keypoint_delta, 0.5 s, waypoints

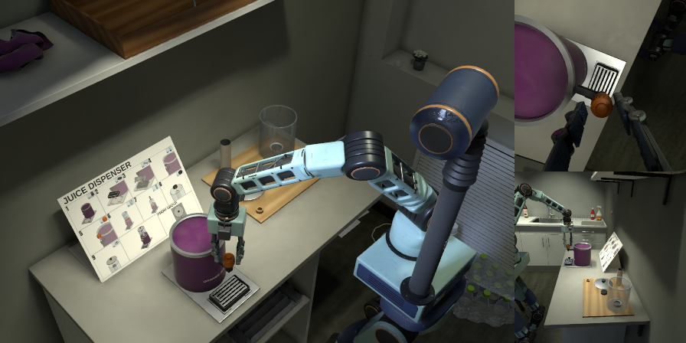R -60 1244 993, 0 100 1, 99 0 -12, 47. Base. Camera 2245, 1 68 73, 100 -2 0

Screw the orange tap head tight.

R500499499528501437472500564 B500500500
